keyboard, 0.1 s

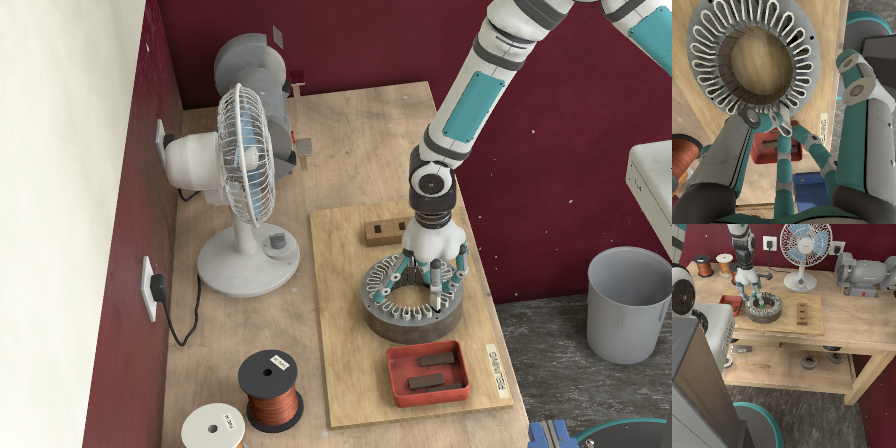R 74 1157 1133, 0 100 -1, 56 -1 -83, 17, tips 0 -16 146, 90 -29 145, 11 14 147, -9 14 147, -99 -32 141. Camera 1288, -6 66 75, 100 9 0

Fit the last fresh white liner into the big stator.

> f2 x15
